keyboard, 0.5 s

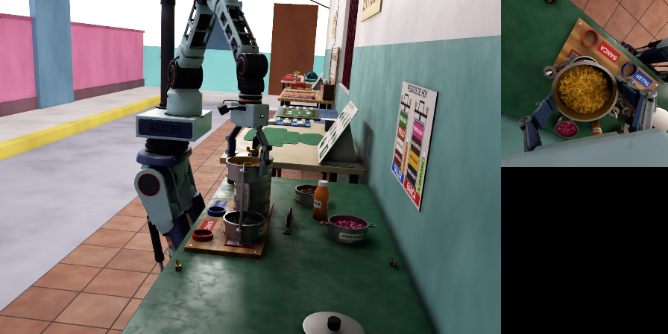R 7 328 1272, 0 100 1, -68 0 74, 122. Base. Camera 548, 1 25 97, 100 -5 0

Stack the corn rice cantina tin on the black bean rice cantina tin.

> f7 w1 x10
